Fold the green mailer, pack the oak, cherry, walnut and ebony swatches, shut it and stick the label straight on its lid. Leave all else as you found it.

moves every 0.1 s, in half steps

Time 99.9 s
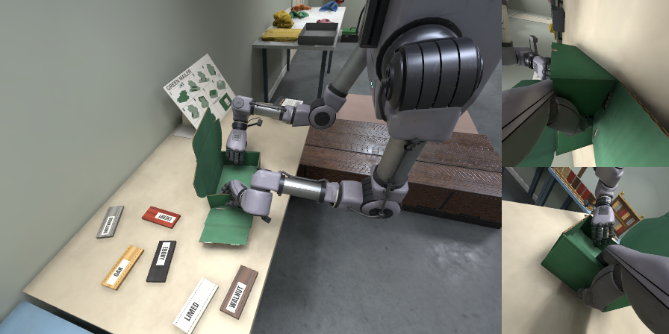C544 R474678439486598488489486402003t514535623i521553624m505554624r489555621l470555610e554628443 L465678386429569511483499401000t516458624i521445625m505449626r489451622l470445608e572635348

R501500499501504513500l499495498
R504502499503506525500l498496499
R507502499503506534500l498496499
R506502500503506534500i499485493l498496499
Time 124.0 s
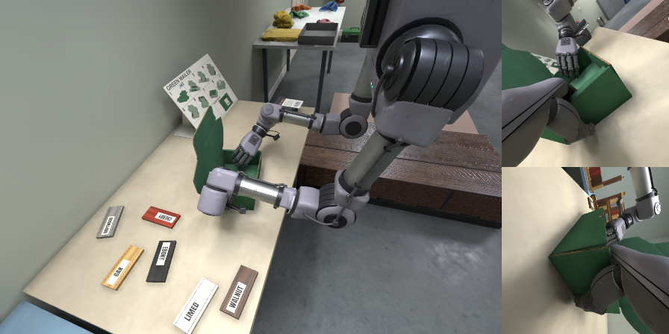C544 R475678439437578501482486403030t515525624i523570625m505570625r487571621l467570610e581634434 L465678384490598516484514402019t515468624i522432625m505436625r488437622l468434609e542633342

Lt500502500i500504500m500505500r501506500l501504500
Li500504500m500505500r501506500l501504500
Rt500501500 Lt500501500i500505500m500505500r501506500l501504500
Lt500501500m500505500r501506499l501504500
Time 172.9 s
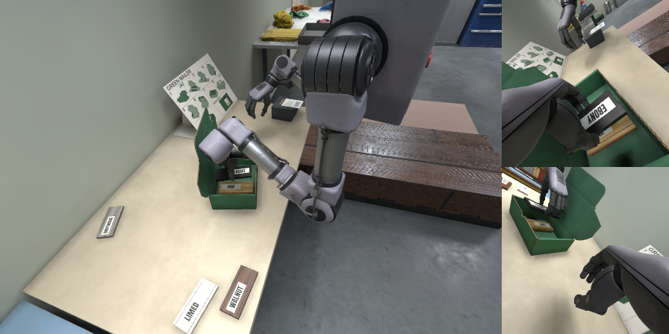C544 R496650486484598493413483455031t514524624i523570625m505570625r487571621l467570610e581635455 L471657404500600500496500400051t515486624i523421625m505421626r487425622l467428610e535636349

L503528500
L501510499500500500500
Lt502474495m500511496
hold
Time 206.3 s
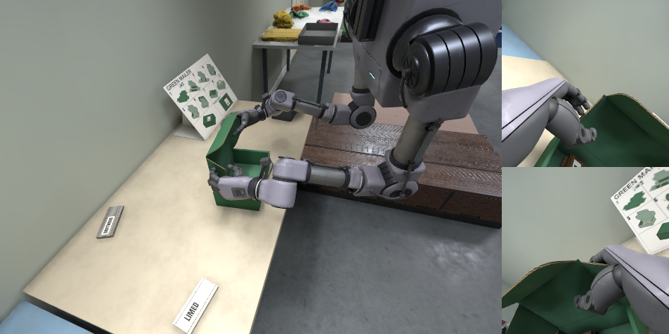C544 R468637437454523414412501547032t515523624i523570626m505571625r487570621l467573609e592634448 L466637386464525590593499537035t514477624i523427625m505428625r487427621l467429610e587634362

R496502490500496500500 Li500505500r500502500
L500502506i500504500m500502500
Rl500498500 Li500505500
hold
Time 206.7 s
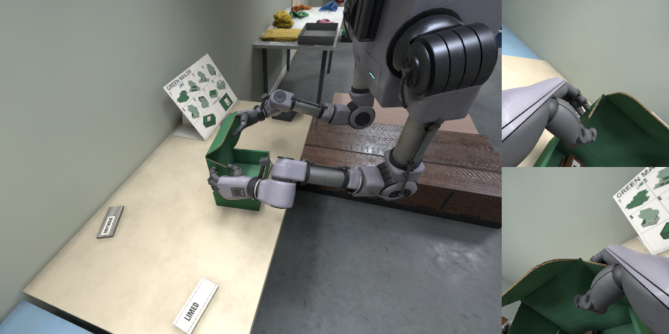C544 R468637436455523414411500546031t515524624i523570626m505570625r487570621l466573609e591634448 L466637386465524590593500537033t514477624i523428626m505430625r487429621l467429610e587634362

Rl501497500 L500502503i500505499
Li500505499
Rl501497500 L501502504t501502500i500503499m500497500r500498500l499497500
Rl501497500 L503502508500504500500
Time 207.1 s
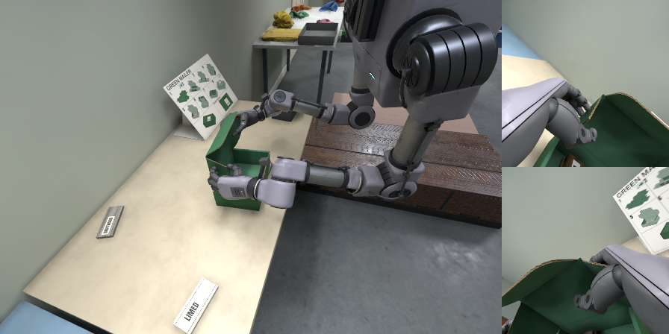C544 R468637436455523414411500546031t515524624i523570626m505570625r487570621l467572609e591634448 L466637386465524590593499536034t515478624i523428625m505429625r487428621l467428610e587634362

L506502514503506500500i500502499
Rl501497500 L506502517503506500500
L507502516501506501500
L504502516501506501500
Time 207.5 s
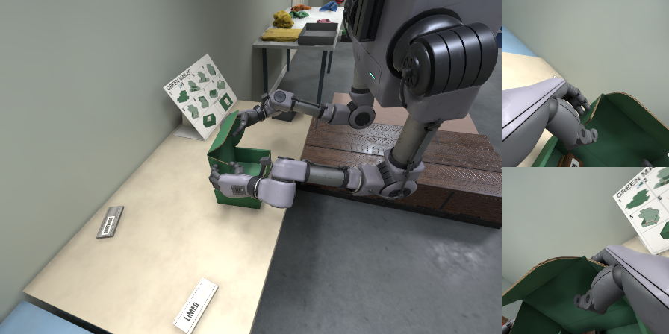C544 R468637436455523414411500546031t515524624i523570626m505570625r487570621l467570609e591634448 L467637389468523592594500533037t515479624i523427625m505428625r487427621l466426610e587634363

L504502513501506501500
hold
L501500504i500504500
hold
Rl500500499
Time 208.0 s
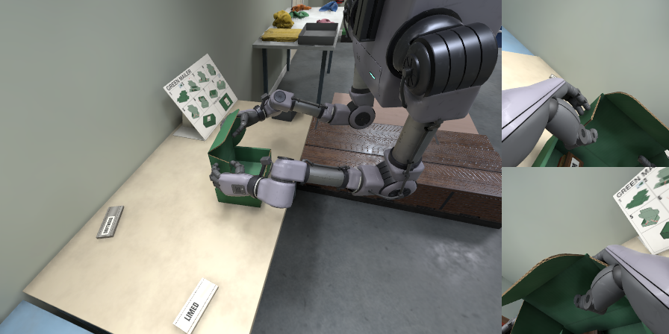C544 R468637436455523414411500546031t515524624i523570626m505570625r487570621l467570609e591634448 L468637390470522593595500531037t515479624i523427626m505428625r487427621l466426610e587634363

R499500501t500498500i500501500m500502500r500502500l500502499 L499502501t500502500i500502499m500498500r500498500l500498500
R499500510t500495500i500504500m500505500r500505500l499505500 L494502492
R500502523l499505500 L490502479i500501500m500498500
R507502538 L486500463
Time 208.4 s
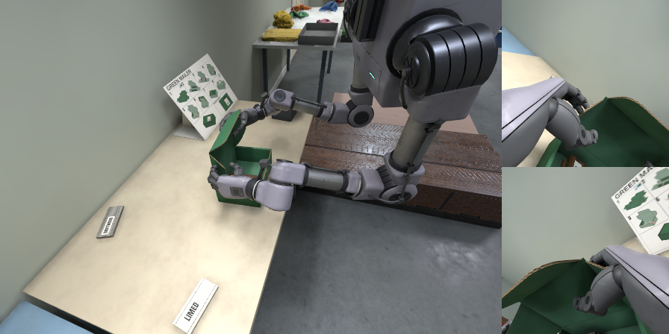C544 R468637439456523413411500546039t515520624i523574626m505574625r487575621l466575609e591635451 L466637387470522593595500531039t515480624i523427625m505426625r487426621l466425610e586635360

R516500552500504500500i500501500l500501500 L484500453
R524500564500508500500 L482498445i500499500
R530498569500512500500 L480498443i500498500
R534498576500516500500 L475498441500502500500
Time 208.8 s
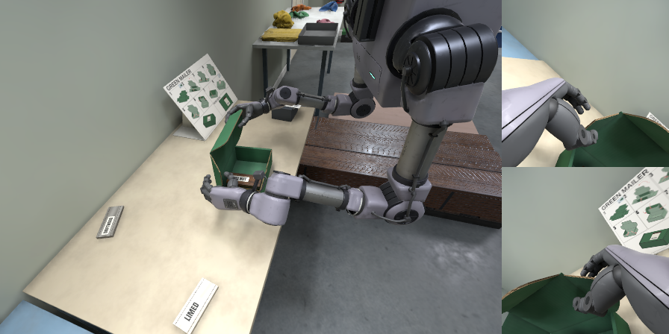C544 R473637453450523416414500551040t515519624i523574626m505575625r487575621l466575609e598634466 L462637376470522593595500531040t515481624i523426625m505425625r487425621l466425610e582635344

R535498578499518501500 L467498445
R528498576499520501500 L456498456501500501500
R516498575499520501500 L446496472501500501500
R486496562497518503500 L446496494
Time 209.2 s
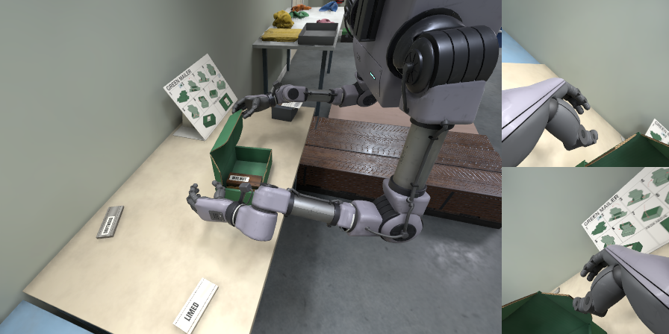C544 R478637469440522424422500562040t515519624i523574626m505575625r487575621l466575609e607630480 L453636368471521593596500529040t515481624i523426625m505425625r487425621l466425610e574634332

R459496547499516501500 L449496511500502500500
R442498518499512501500 L462498527
R443500497499510501500 L475498528500500500500
R465502490500506500500 L490500518
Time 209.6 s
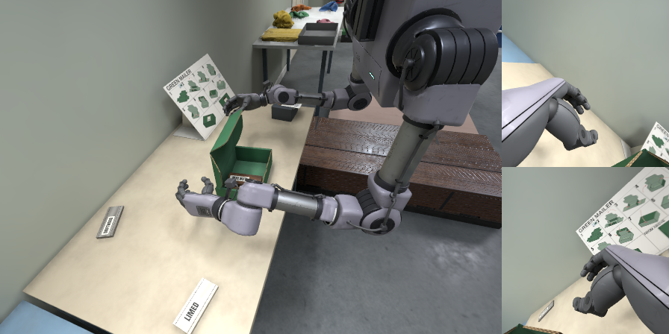C544 R466636472433520428427500568040t515519624i523574626m505575625r487575621l466575609e598632478 L446636373472521594596500529040t515481624i523426625m505425625r487425621l466425610e565634337

hold
L501502501
hold
R501498499 L503500500
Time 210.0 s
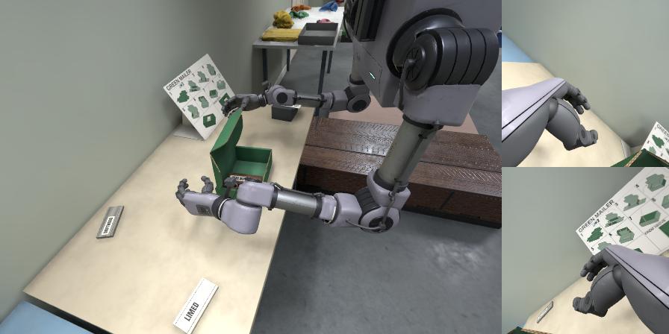C544 R466636472433521429427500568040t515519624i523574626m505575625r487575621l466575609e597633476 L446636373472521594596500529040t515481624i523426625m505425625r487425621l466425610e565634339

R510498490500504500500 L517500506500498500500
R523500483500508500500 L531502511
R530504479500510500500 L540504514500498500500
R527504479500508500500 L537502514
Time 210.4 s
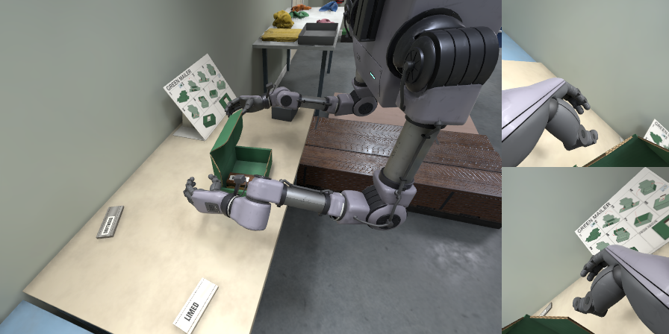C544 R470636469429521432431500572040t515519624i523574626m505575625r487575621l466575609e600633469 L452637375471521593595500530040t515481624i523426625m505425625r487425621l466425610e570635341

R524500476 L533500521500506500500
R523500475 L527500527500516500500
R520500475500498500500 L520500528500526503500
R517502472500494500500 L511496528497532506500
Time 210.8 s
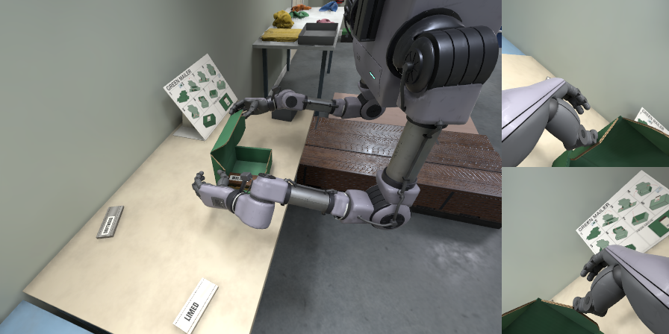C544 R475637464429521433431500572040t515520624i523574626m505575625r487575621l466575609e605632460 L458637381483521596598501517040t515480624i523426625m505425625r487425621l466425610e573635341

R513500470499488501500 L506496528496534504500
R508500472500482500500 L504498527494534500500t500502501
R501498470506472500500 L503498528492534500500
R494496469508466500500 L500498528490532501500
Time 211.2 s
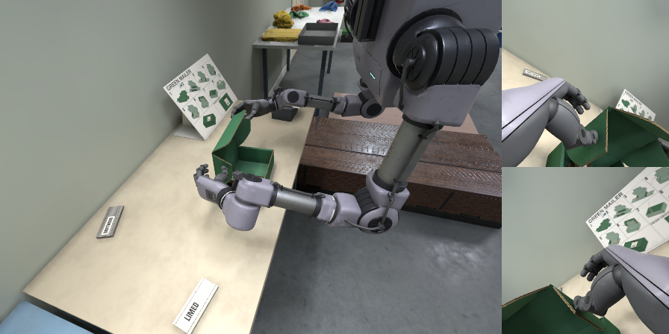C544 R477636457440523423421498561038t515521624i523574626m505575625r487575621l466575609e606632463 L459636387506526596600503493041t515481625i523426625m505425625r487425621l466425610e564634338

R490496473508462500500t500496500 L499496524490530501500
R490498473508462497500 L499498521490530501500
R487498473510462496500 L496498518490528501500
R486498472511462494500t501496501 L496498516489528503500
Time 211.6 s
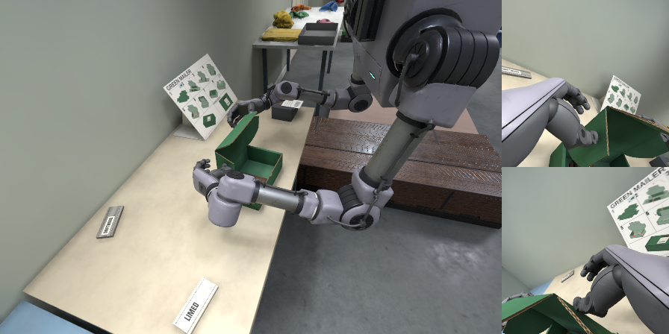C544 R475636450464529411407497537040t515519624i523574626m505575625r487575621l466575609e598633476 L460636391526533591596503472041t514482625i523426625m505425625r487425621l466425610e553632339

R486496477513462496500 L496498516490528504500t501499500
R486496480513460496500 L499498516490528504500
R486496483514462497500 L499498513490526504500
R486498486513462499500t500501500 L497498511490524504500
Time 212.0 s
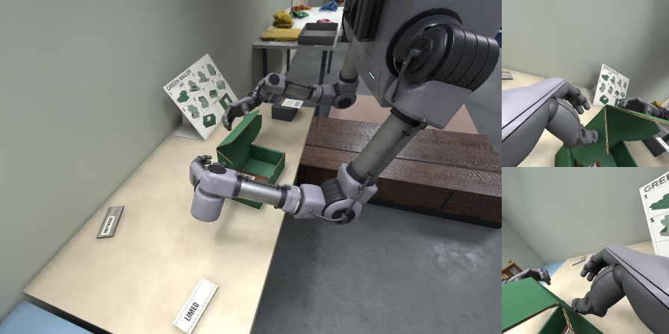C544 R473636446490538408401497510043t516517625i523574626m505575625r487575621l466575609e585633484 L460636393542540582588503453040t515481625i523426625m505425625r487425621l466425610e543629342

R489500486511462500500t500502500 L500500508492522503500
R490498490510466499500 L500500508494518503500t501500499
R496498496507478499500
hold
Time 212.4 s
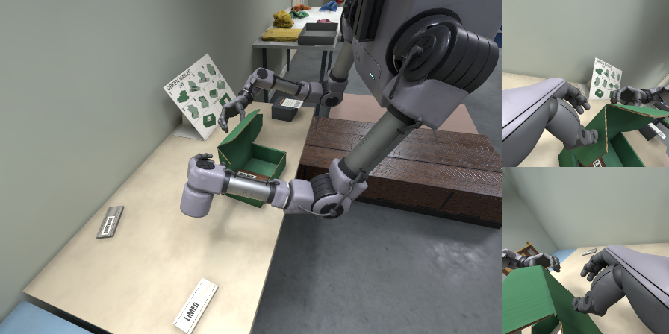C544 R472636444509543410401497489041t516518625i523574626m505575625r487575621l466575609e573632487 L460636394549543576583503444040t515480624i523426625m505425625r487425621l466425610e537626344

Lt500501500
hold
Lt500502501
hold
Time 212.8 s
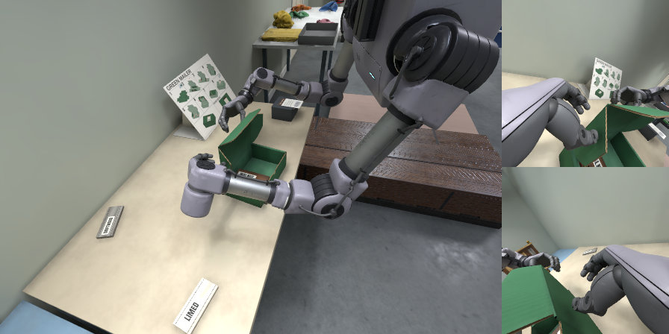C544 R472636444509544410401498489041t516518625i523574626m505575625r487575621l466575609e573632487 L460636394549543576583503444040t516481624i523426625m505425625r487425621l466425610e537626344

Rt499502500i500499500m500499500l500499500 Ll500498500
R504500507500504500500t499505500i500495500m500496500r500496500l501495500 L500500497501498499500t500497500i500504500m500503500r500503500l500502500
R510500521499512501500t500506500m500495500r500495500 L496500493503492497500t500495500i500505500m500505500r500505500
R520502540497520500500t500503500i500498500m500499500r500495500 L492500486504484499500
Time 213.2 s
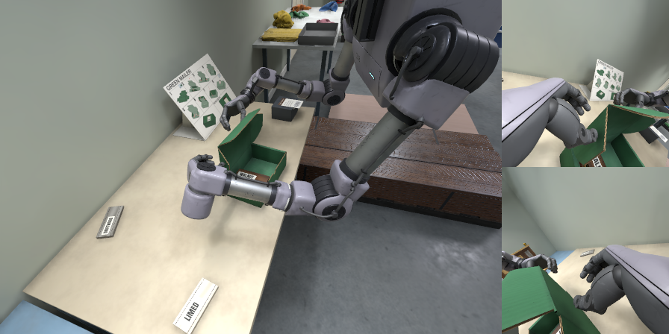C544 R473636447503543410400497495032t515523625i523570626m505571625r487571621l467571609e576631489 L459636393547542578585503448033t515477624i523430625m505429625r487429621l466426610e537626343

R528504557499528499500t501509498i500495499m500497499 L489502477507478499500t500496500m500501500l501504500
R537504568499534499500t500501500i500499500m500498500 L486504469508472497500t501487497i499507498m500503499
R547504569499536501500 L487506465510472496500t501480494i499511497m500505498
R557504568499536501500 L492506463510470496500t499503500i500499500m500501500
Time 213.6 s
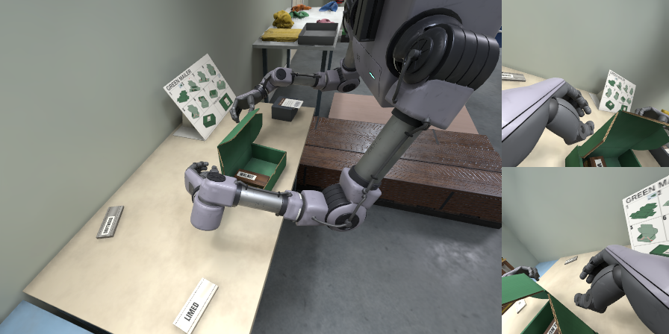C544 R481636461482543411402497519028t515525625i522569625m505569625r487569621l467570609e593624503 L456636387532536588594504465011t516462621i522438623m505433624r487430621l467429610e543628337

R561504561497536500500t500499500 L499506462510470496500
R565504548497536500500 L511504463510470499500t499512503
R569504530497536500500 L524506467510472499500m500499501
R566504504497534500500 L534506477510472496500
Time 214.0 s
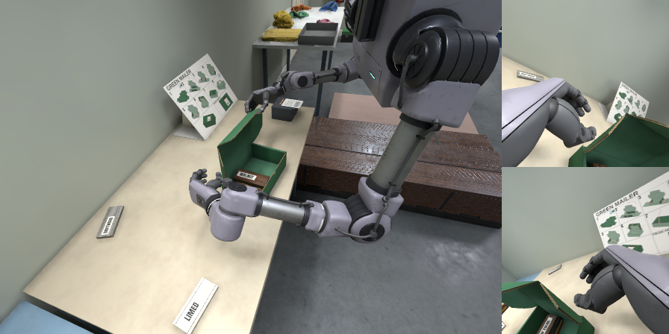C544 R494637470460542418410498543029t515525625i522569626m505569625r487569621l467570609e614613509 L458637380513529595599503486029t515475624i522432625m505431625r487430621l467429610e555631331

R562504486497534500500 L538506484510472496500
R552506473499532501500 L542506494508476497500
R545506463499528501500 L542508503507480499500
R528506469500516500500 L531506506504488499500
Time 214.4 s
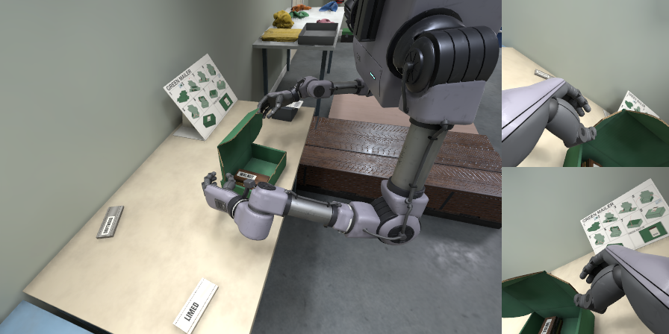C544 R504638465444540428421498561029t515525625i522569626m505569625r487569621l467570609e631617482 L466638379497524597600502502029t515475624i522432625m505431626r487430621l467429610e572633330

R511502486
R500500500500500500500 L500500503
hold
L501502499500500500500
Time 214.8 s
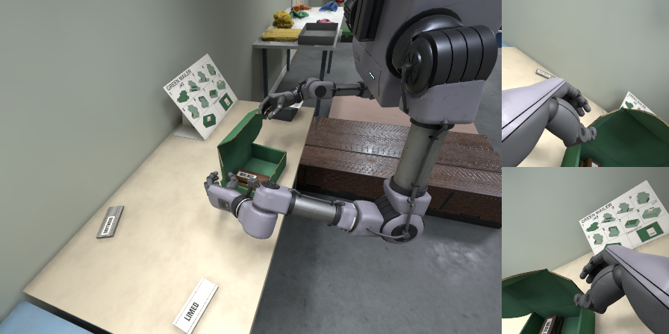C544 R504638464443541428421498562029t515525625i522569626m505569625r487569621l467570609e632618475 L466638380497524597600501503029t515475624i522432625m505431626r487430621l467429610e575634331

L501500499
R496500499499500501500t500503500i500497500m500498500r500498500l500498500 L499498504t500499501m500503500r500501500l500502500
R484500490493502504500t500506500i499494500m500495500r500496500l501495500 L497498517500498500500t500496501i500503501m500505500r500504500l501505500
R475502483487502510500m500495500r500496500 L496500527t500495500m500506500r500504500
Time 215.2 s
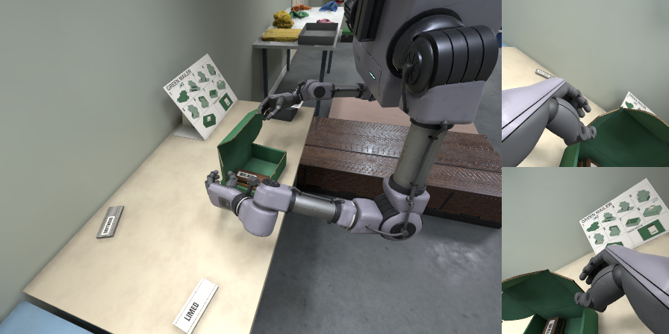C544 R502638463442537428422499562021t515529625i522565626m505566625r487567621l468567609e631619473 L466638382496524597600501504024t515473625i522433626m505435626r487433621l468433610e575634333

R473502479486500511500t500505500i499494500m500495500r500496500l501496500 L492500531t500494500i500504500m500506500r500504500l501506499
R476502482486500511500t500505500i499494500m500495500r500496500l501496500 L492500531t500494500i499506500m500506500r500504500l501507499
R482500487489500508500t500505500i499494500m500495500r500496500l501496500 L493498524t500495500i499506500m500506500r500504500
R489502492492500506500t500505500i499494500m500495500r500495500l501496500 L497498514t500494500i499506500m500506500r500504500l501504500
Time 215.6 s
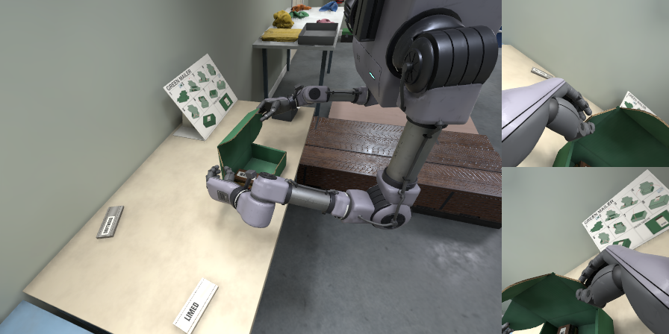C544 R498638459439526425422498562009t515535625i521558626m505559626r488562621l469562609e627622468 L465638387496524597600501504011t515466625i522439626m505442626r488438621l469440609e573635341

R496502496496500504500t500505500i499494500m500494500r500495500l501496500 L499500507t500494500i499507500m500506500r500504500l501503500
Rt500505500i499494500m500494500r500495500l501496500 Lt500494500i499506500m500506500r500504500l501503500
Rt500505500i500498500m500494500r500495500l501496500 Lt500494499i499507499r500504500l501504500
Rt501508497i499493497m500498499r501494500l501495500 Lt501491497i500505498m500503498r501506500l501505500
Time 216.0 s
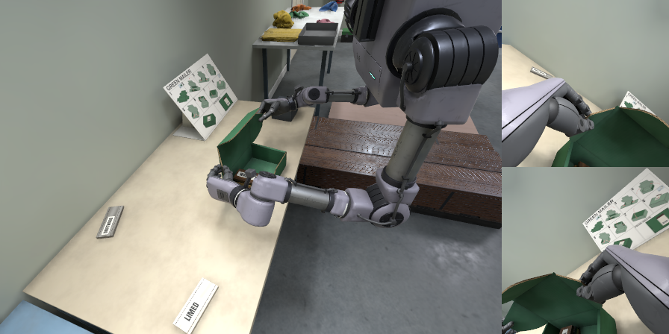C544 R497638459439524425422498563001t515538625i521553626m505553626r489555622l470557609e627622469 L465638388496524597600501504000t515462625i521446626m505447626r488443621l470444609e573635343

Rt502523490i499486494m500495497r501492500l502493500 Lt503476490i499511495m500506496r501508500l501507500
R497500500t505536480i498481490m500492494l502493500 L500500500500498500500t505465481i499517491m500510494r501508500
R490500501t506539478i498480489 L499500499500496500500t506464479i498519490m500512493r501508498
R483500503t506539478i498478489m500491496r501493497l501497500 L499500499500494500500t506464479i498520490m500513493l500502500
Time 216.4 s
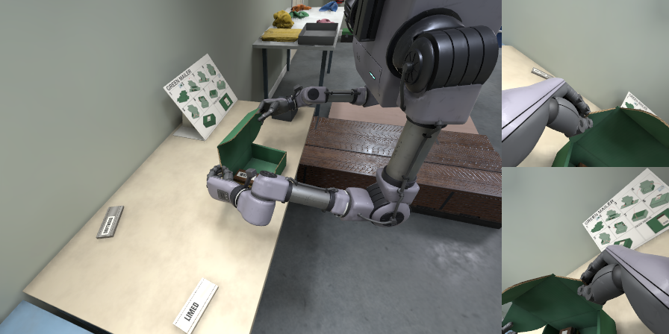C544 R496638459439524425422498563000t515540624i521552626m505553624r489552623l471550609e626623469 L464638388494524597600502506000t514459624i521447625m505447625r489448622l471450609e574635343

R476500504t506537479i498477489r501492496 L496500499501492499500
R470500504 L496500499501490499500
R466502503499500499500 L494500500500490500500m500512494
R463502503499502499500 L494502500500488500500
